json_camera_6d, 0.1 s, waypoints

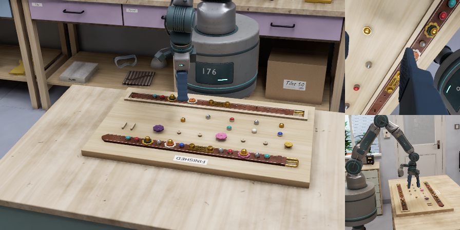R 33 -100 1635, 3 73 68, 0 -68 73, 70. Camera 888, -3 -86 -51
{"arm": {"position": [0.033, -0.100, 1.635], "rotation": [-1.000, 0.020, 0.024, 0.004, -0.680, 0.734], "gripper": 0.070}}

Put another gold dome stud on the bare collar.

{"arm": {"position": [0.038, -0.069, 1.626], "rotation": [-0.999, 0.018, 0.027, 0.007, -0.683, 0.730], "gripper": 0.043}}
